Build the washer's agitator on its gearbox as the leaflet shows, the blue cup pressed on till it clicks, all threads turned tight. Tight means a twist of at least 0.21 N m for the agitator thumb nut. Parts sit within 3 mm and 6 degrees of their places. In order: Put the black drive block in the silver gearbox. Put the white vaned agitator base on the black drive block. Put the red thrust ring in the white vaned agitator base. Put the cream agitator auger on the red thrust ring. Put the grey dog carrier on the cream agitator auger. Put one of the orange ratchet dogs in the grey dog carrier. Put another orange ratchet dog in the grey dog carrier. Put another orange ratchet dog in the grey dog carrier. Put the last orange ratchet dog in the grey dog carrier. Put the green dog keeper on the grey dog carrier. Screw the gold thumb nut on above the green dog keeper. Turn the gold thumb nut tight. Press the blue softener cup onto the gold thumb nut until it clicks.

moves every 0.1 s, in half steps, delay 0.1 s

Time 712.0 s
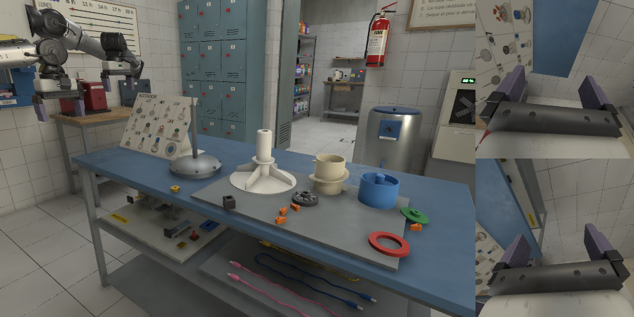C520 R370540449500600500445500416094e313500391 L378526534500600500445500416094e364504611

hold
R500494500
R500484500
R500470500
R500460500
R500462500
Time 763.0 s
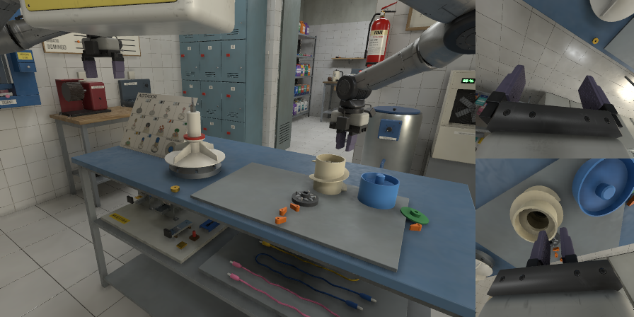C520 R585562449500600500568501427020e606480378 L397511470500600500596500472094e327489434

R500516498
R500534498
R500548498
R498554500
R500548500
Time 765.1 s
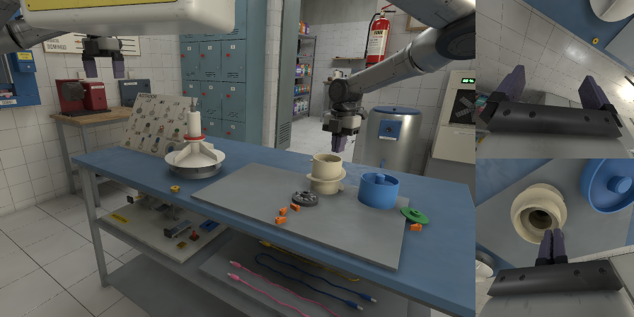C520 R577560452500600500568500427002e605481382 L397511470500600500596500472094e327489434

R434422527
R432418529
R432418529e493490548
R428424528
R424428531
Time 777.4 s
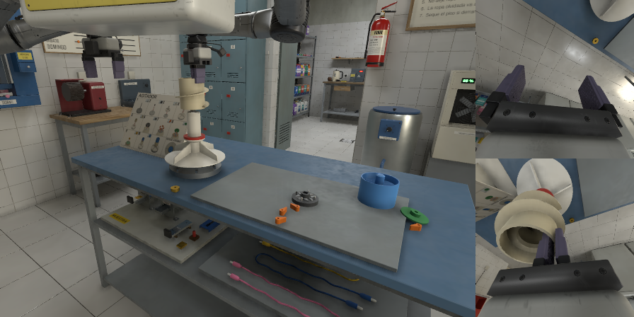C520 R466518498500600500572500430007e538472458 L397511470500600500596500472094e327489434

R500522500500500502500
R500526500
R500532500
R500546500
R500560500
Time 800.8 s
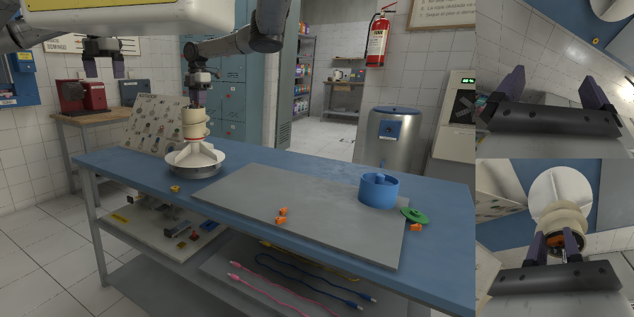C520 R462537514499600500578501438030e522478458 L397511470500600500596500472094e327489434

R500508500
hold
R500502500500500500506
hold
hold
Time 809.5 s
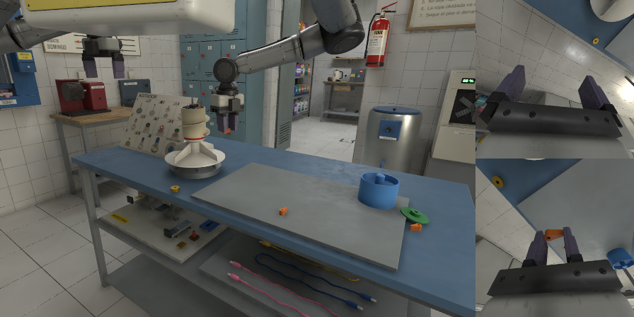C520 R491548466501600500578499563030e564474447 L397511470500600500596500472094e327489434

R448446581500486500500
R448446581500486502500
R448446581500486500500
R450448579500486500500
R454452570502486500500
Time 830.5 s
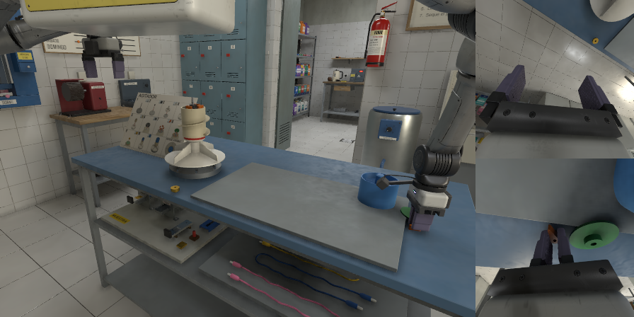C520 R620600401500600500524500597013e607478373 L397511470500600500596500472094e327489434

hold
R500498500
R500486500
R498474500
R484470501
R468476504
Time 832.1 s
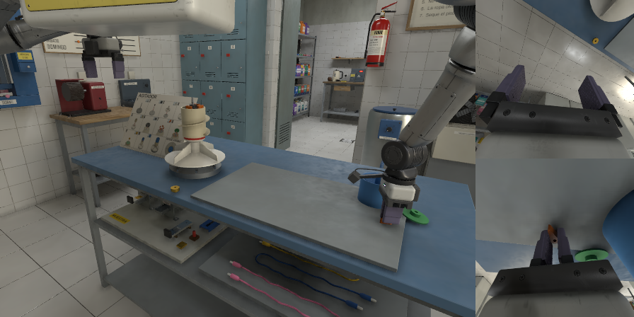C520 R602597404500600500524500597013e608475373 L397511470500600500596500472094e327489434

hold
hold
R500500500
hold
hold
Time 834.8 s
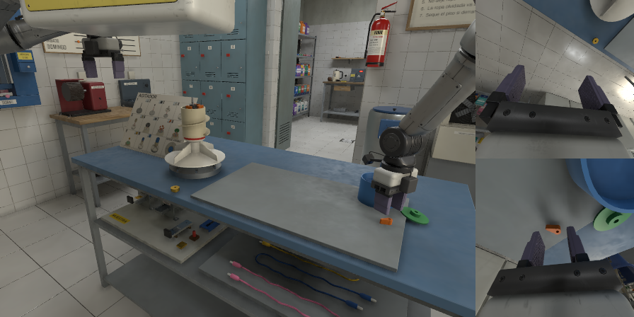C520 R600589405501600500594500535041e609472365 L397511470500600500596500472094e327489434

R498496500500538500500
R498494502500536500500
R498496500500532500500
R498496500500524500500
R498498500500514500500
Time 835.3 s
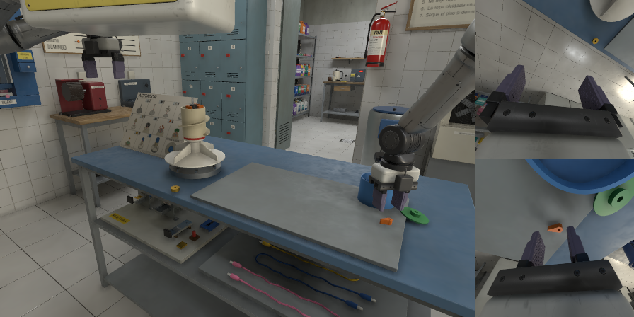C520 R600588405501600500600499503041e609471365 L397511470500600500596500472094e327489434

R500500502500506500500
R500500500
hold
hold
R500510500
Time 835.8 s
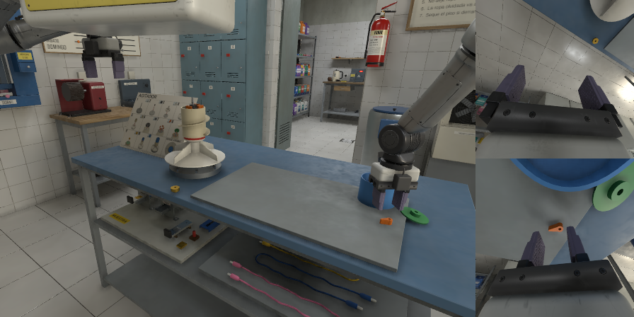C520 R600588405501600500600499499041e609471365 L397511470500600500596500472094e327489434

R500522502502502502500
R500532502
R502538502
R500532502
R500524500
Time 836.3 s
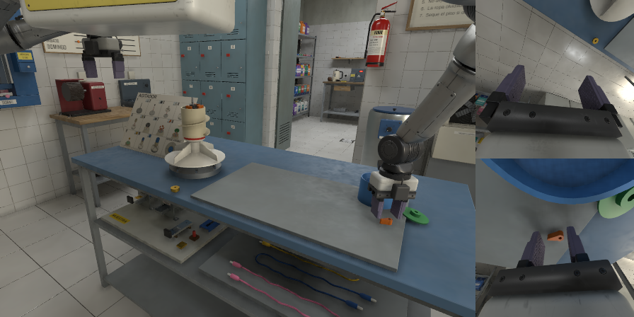C520 R600595406500600500600500498041e607477369 L397511470500600500596500472094e327489434

hold
hold
R500500500
R500500500500502500487
hold
R500500500500500500500
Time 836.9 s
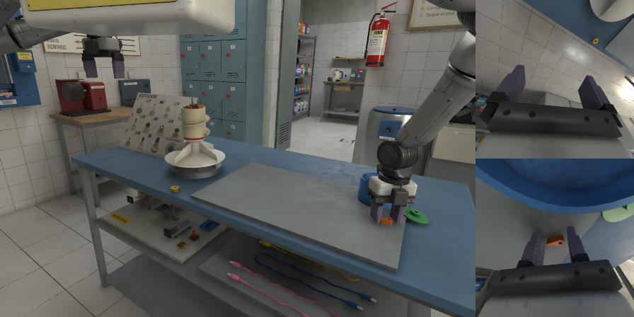C520 R600597405500600501600500497040e607478369 L397511470500600500596500472094e327489434

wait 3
R500500500500500500497
hold
hold
R498484500
R493468503
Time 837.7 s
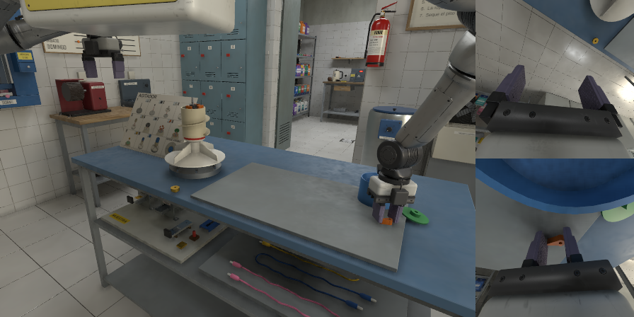C520 R600596405500600500600500497030e607477369 L397511470500600500596500472094e327489434

R480460514500496500500
R464460525500492500500
R451462534500492500500
R446466537500492500500
R437466544500488500500
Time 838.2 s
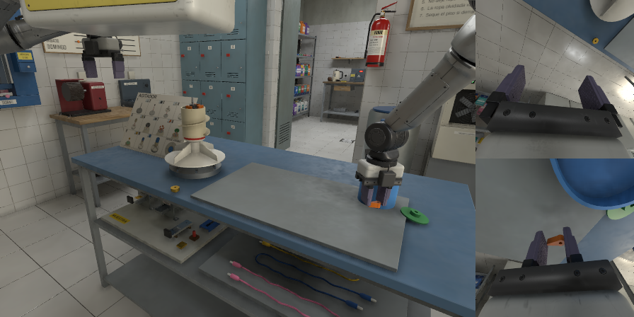C520 R590585412500600501600500503030e608473368 L397511470500600500596500472094e327489434

R426464551500486500500e498506533
R417460558500486500500e498506541
R415460559500486500500e494512546
R415460557500486500500e492514552
R415458557500486502500e490514555
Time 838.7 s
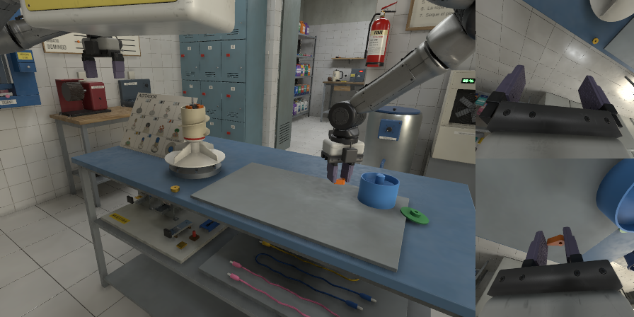C520 R568575427500600501599500516030e607475378 L397511470500600500596500472094e327489434

R415458559500484502500
R415458559498484500500
R415458559500486500500
R415458559500486500500
R415458557500486500500
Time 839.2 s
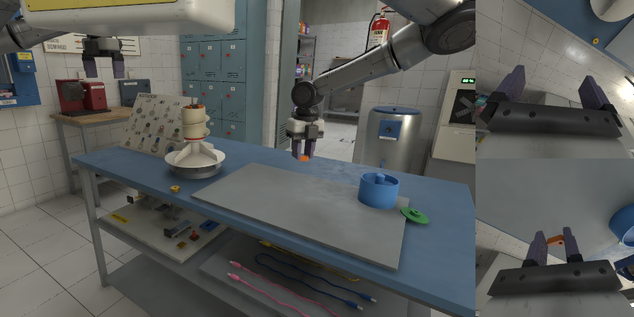C520 R545563443500600501595500530030e602480396 L397511470500600500596500472094e327489434

R415458559500484500500e461508587
R415458559500484500500e458504587
R416458561500486500500e453502586
R415458559500486502500e449500583
R415458557500486502500
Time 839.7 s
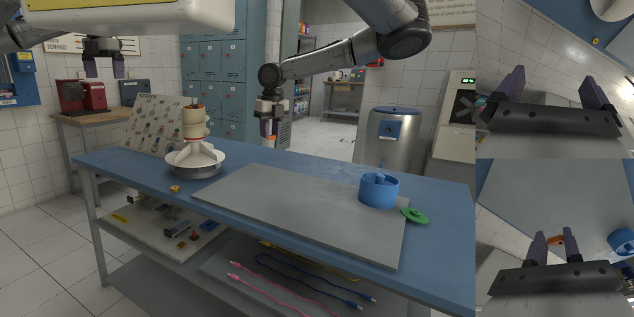C520 R522552459500600501590500543030e590481419 L397511470500600500596500472094e327489434

R415458557500486500500
R415458559500484500500
R415458559500484500500
R415458559500486500500
R415460557500486500500e425482565
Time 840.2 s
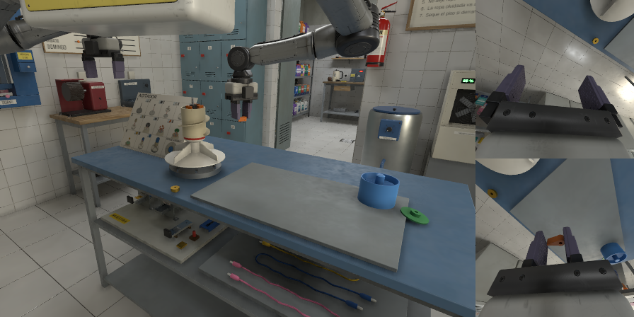C520 R500540475500600500583500555030e572480439 L397511470500600500596500472094e327489434

R415458559500486502500e422476562
R417458558500486500500
R415458559500484500500
R413458557502484500500
R415458559502486500500
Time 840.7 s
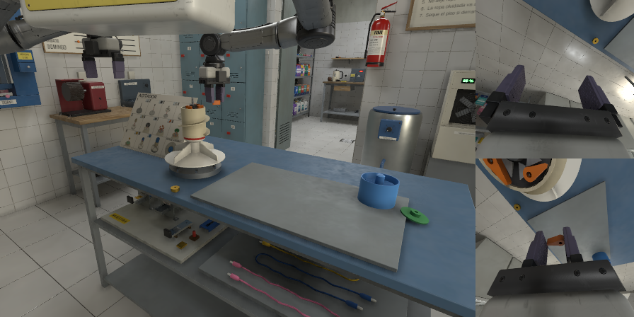C520 R477529490500600500575500566030e549474454 L397511470500600500596500472094e327489434

R413462559500486502500
R413468559500484502500
R421484554502484500500e401480523
R431500546502486500500e413486512
R450522536500490500500
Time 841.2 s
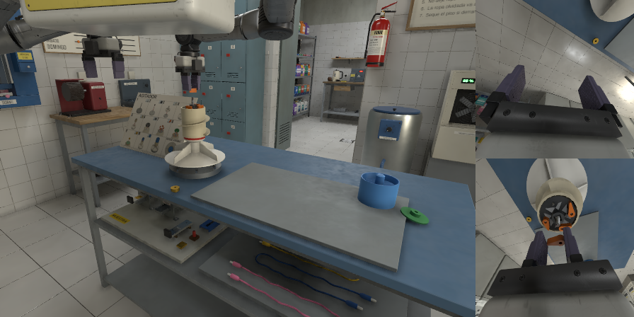C520 R455523505499600500565500576030e523469461 L396511470500600500596500472094e327489434

R466540525500492500500
R482544514
R495538505
R502522502
R502508500
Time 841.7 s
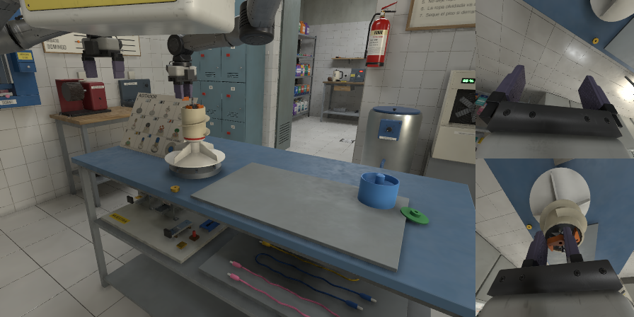C520 R450532509499600500562501578030e515473460 L397511470500600500596500472094e327489434

hold
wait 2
R500504500
R500508500
R500510500
R500510500
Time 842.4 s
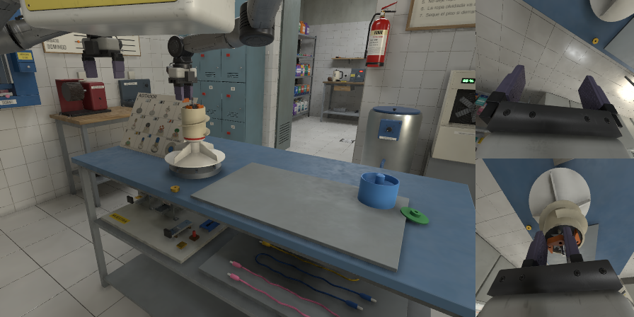C520 R450533509499600500562500578030e514474460 L397511470500600500596500472094e327489434

R498510500
R498510500
R500510500
R502510500
R500510500
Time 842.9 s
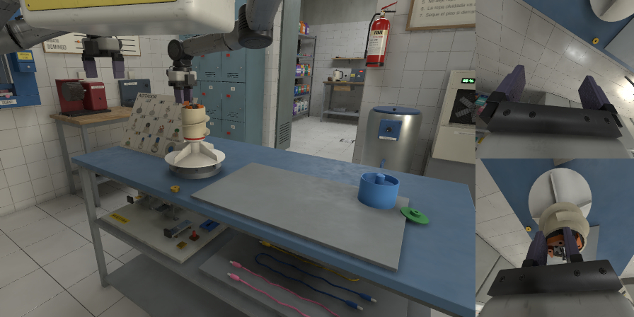C520 R450536509499600500562500578030e514475459 L397511470500600500596500472094e327489434

R500510500
R500508500
R500508500
hold
R500502500502500502506
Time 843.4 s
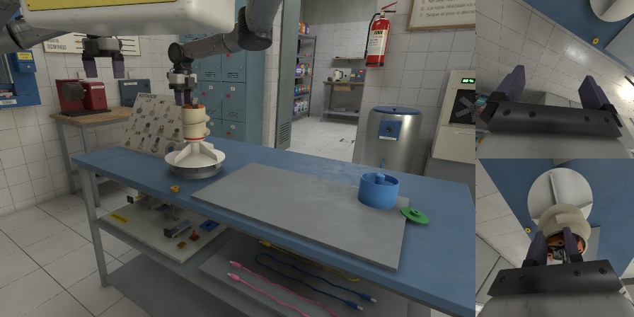C520 R450538509499600500562500578030e513476459 L397511470500600500596500472094e327489434

hold
R502500500500500500500
hold
hold
hold
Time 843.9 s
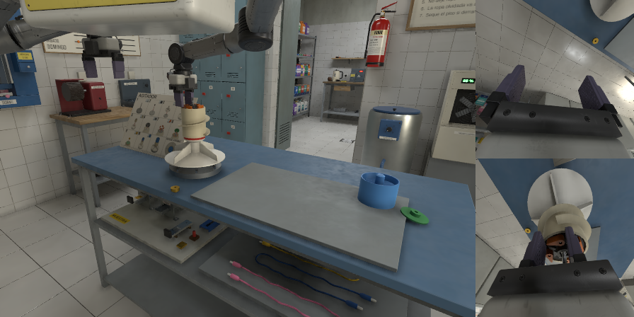C520 R450538509499600501562500578036e514477459 L397511470500600500596500472094e327489434

R500482500
R500464500
R504450499
R509446494
R522456488500502500500e540474507
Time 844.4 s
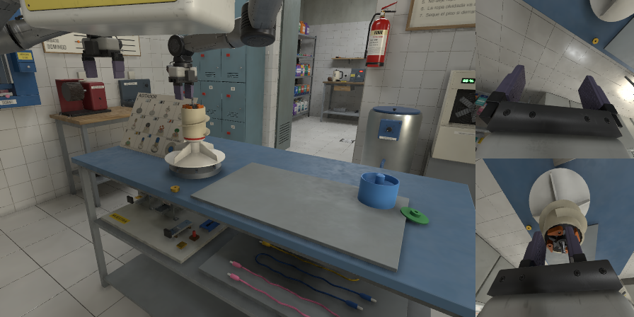C520 R451528508499600501562500578036e517472460 L397511470500600500596500472094e327489434

R539472480500504502503e558482503
R556486471498506502500
R567498465498506502500
R579510456498508502500
R590518450501508504500
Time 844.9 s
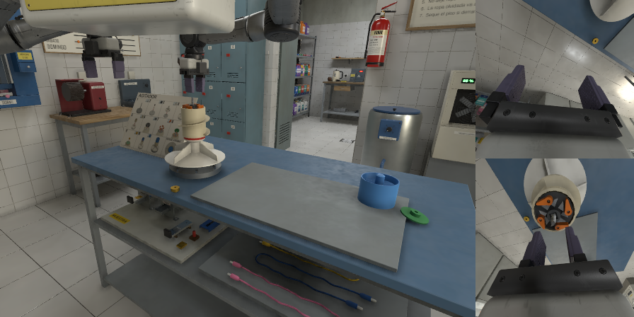C520 R466525500497600501566501575039e538471458 L396511470500600500596500472094e327489434

R598526449501508504500e609514463
R596530449498508502500e600510459
R594530450498508502500
R594532450500508502500
R596532449500508502500
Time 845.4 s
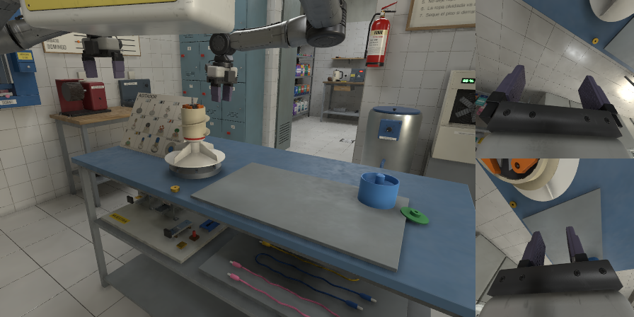C520 R492533486494600502572503570039e565475446 L397511470500600500596500472094e327489434

R596532449499506504500
R595532452499506504500
R595532452500508502500e576500427
R594530450500508502500e571496423
R594530450500508502500e568496418
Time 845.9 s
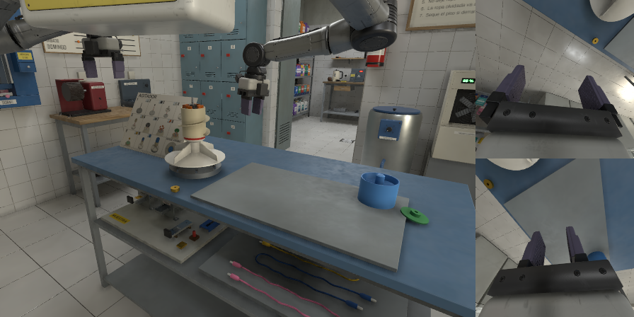C520 R518541473491600503576505565039e587477426 L397511470500600500596500472094e327489434

R594532450500508502500e561496415
R594530450501508504500e555494412
R595530452501506504500e550490411
R594530450500506502500e543486415
R594530450500508502500
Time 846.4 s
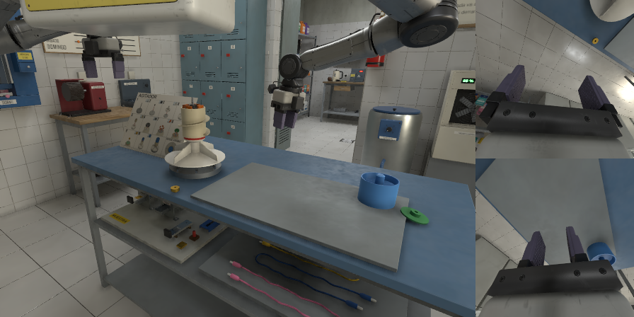C520 R543549459489599504580507559039e602475402 L397511470500600500596500472094e327489434

R594532450500508502500
R594532450500508502500
R594530450501508504500
R595530452501508504500
R597530451500508502500
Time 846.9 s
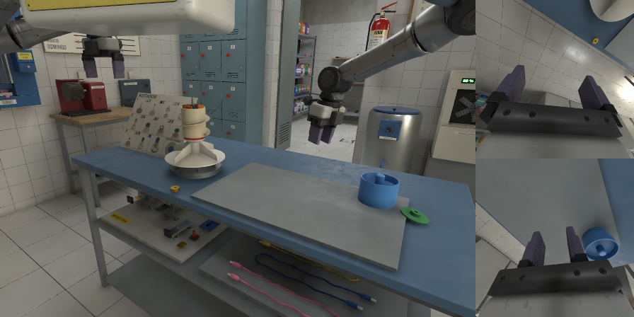C520 R569558445486599506584509553039e608470381 L397511470500600500596500472094e327489434

R597530451502508502500
R594530450502508502500
R594532450500506502500
R594530450500506502500
R594530450502508502500e503484471
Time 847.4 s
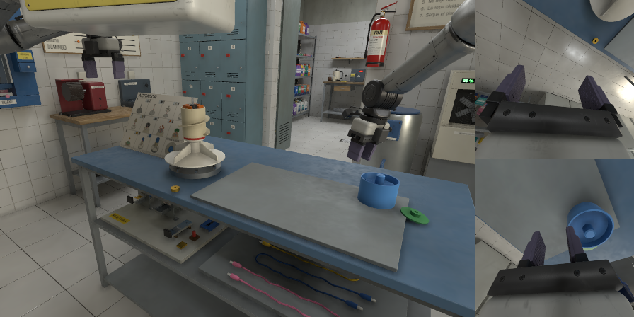C520 R594566432484598508587510548039e610466367 L397511470500600500596500472094e327489434

R594530450502508502500
R595528453500508502500
R589530455501508504500
R576536459502508502500
R559542468502506502500
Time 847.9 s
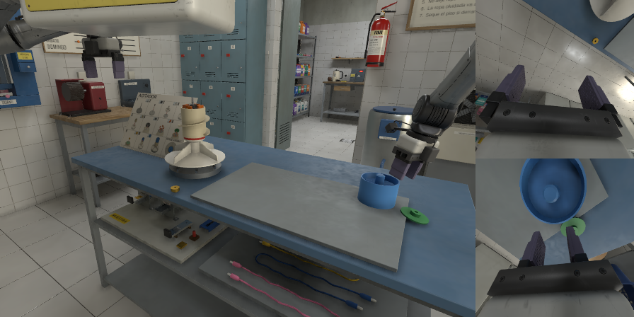C520 R619575419483598511591512541039e610467364 L397511470500600500596500472094e327489434

R544552475500504502500
R537556481500504500500
R528548487500504500500
R519532490
R509516494
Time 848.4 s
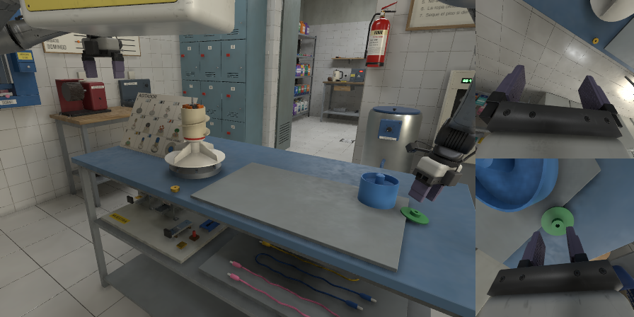C520 R628587414481598512592513538039e607477368 L397511470500600500596500472094e327489434

R504506497
hold
hold
R496512503
R495524505
R491538506
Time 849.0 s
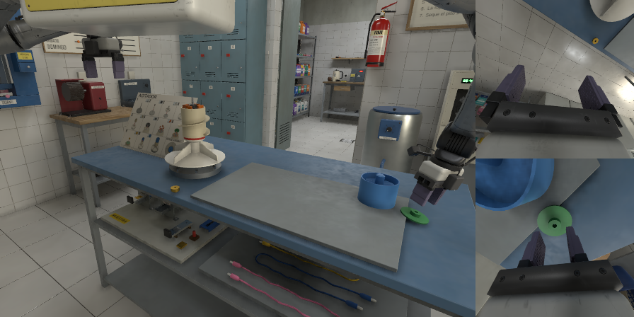C520 R628589414482598512592513538039e606480370 L397511470500600500596500472094e327489434

R491544506
R493538505
R494526503502500500500
R498514500
R500506500500500500500
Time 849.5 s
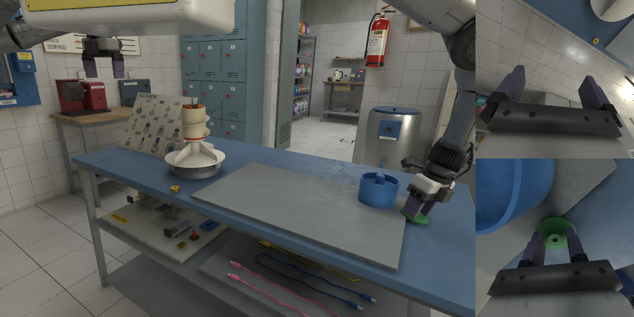C520 R626598415482598512592512538039e603487373 L397511470500600500596500472094e327489434

hold
hold
R500498500500500500481
hold
R500500500
hold
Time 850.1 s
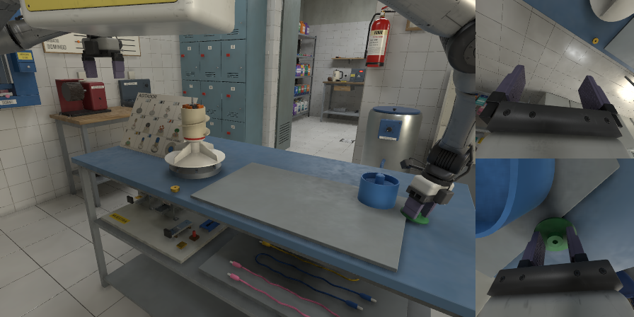C520 R626598415482598512592513538039e603487373 L397511470500600500596500472094e327489434

hold
hold
hold
hold
R500500500500500500493
R500500500500500500504
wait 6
R500484500e508480499
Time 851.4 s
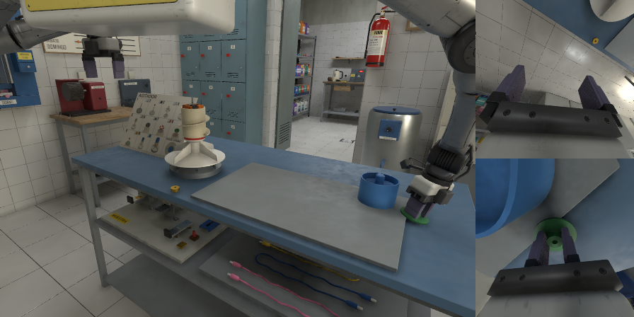C520 R626599415482598512592513538025e603488373 L397511470500600500596500472094e327489434

R498464498500498500500e517460491
R491440498500494500500
R478426492500488500500
R463418489498480498500
R448418485498474498500
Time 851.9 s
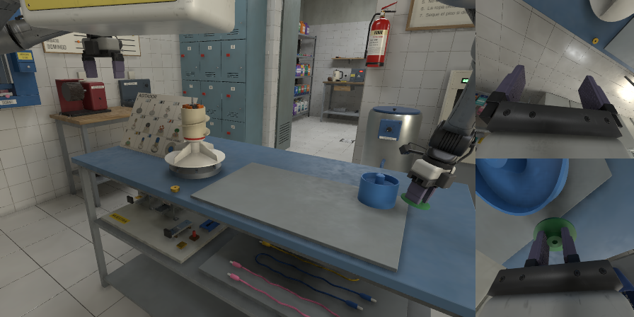C520 R622583414482598510588512546025e609472366 L397511470500600500596500472094e327489434

R430432485500472498500
R413448482500470500500
R401466482498468500500
R397476483498466498500
R393480486500466498500
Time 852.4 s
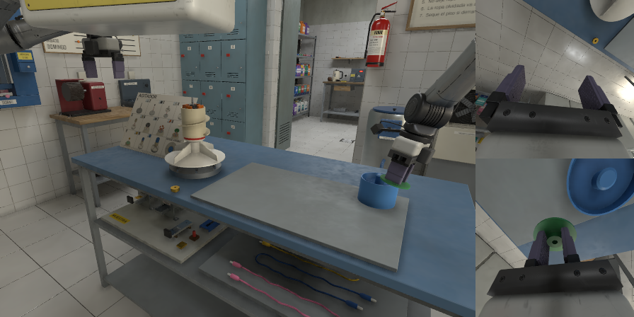C520 R599570409482598504572510569025e610461356 L397511470500600500596500472094e327489434

R392480488500466498500
R391478492500464498500
R389474497500464498500
R390474500500464498500
R393474506500464498500e501522538
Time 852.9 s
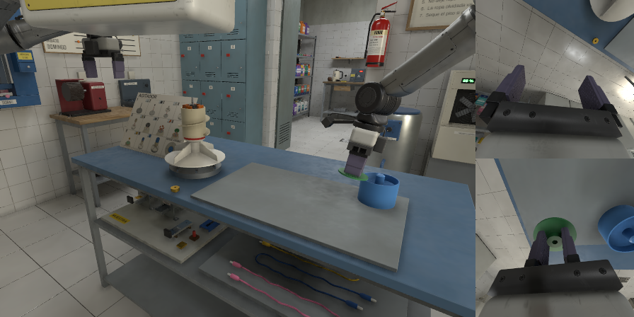C520 R569563408484599498546509588025e610463358 L397511470500600500596500472094e327489434

R394472510500464498500
R397470515502464498500
R398472519502464498500
R399472523502464498500
R402472531502464498500
